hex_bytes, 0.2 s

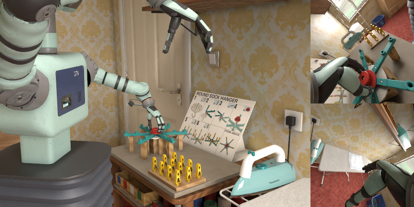R 73 29 760, 0 100 0, 98 0 -20, 81, tips 13 -10 103, 18 89 104, 3 90 105. L -14 436 1499, 0 100 0, -72 0 70, 47, tips 13 -10 104, 18 -69 105, 4 -69 105. Base. Camera 567, -1 20 98, 100 3 0

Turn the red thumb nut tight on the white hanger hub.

8048048038008008000008008008008008008008008008007FC8008058008008007858057D37FF7FF824800800817801800800800
